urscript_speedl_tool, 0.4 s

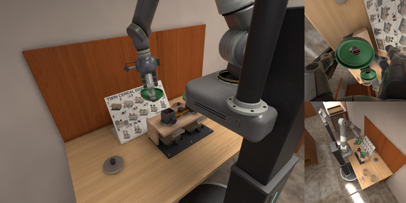R -29 329 708, 11 99 -4, -7 4 100, 104, tips 0 -66 176, 30 95 176, 0 61 178, -30 99 175. Base. Camera 678, -4 48 88, 100 8 0

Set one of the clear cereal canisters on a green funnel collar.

speedl(in_tool([-0.149, 0.036, 0.120, 0.10, -0.14, 1.04]), a=5)
rq_move(105)
set_thumb([0.000, 0.000, 0.000])
set_index([0.000, 0.000, 0.000])
set_middle([0.000, 0.000, 0.000])
set_ring([0.000, 0.000, 0.000])
set_base([0.000, 0.000, 0.000])
